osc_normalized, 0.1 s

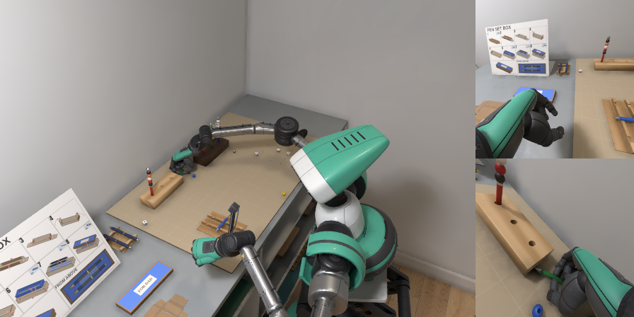R 742 -237 4, -1 10 -99, 99 10 0, 0, tips 17 35 106, 19 56 107, 6 43 73, -10 40 66, -21 39 59. L 468 228 107, 11 -46 -88, -97 -25 1, 12, tips 15 -28 125, 15 -67 126, 6 -44 74, -10 -40 66, -21 -39 60. Base. Camera 158 1044 1092, 21 -78 -58, -97 -26 1

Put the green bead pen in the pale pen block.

[0.000, -0.001, 0.024, 0.000, 0.000, 0.000, 1.00, 0.000, 0.011, 0.005, 0.000, -0.009, 0.005, 0.000, 0.000, -0.007, 0.000, 0.000, -0.006, 0.005, 0.000, -0.007, 0.000, 0.000, 0.000, 0.000, 0.000, 0.000, 0.73, 0.000, 0.000, 0.000, 0.000, 0.000, 0.000, 0.000, 0.000, 0.000, 0.000, 0.000, 0.000, 0.000, 0.000, 0.000, 0.000, 0.000, 0.000]
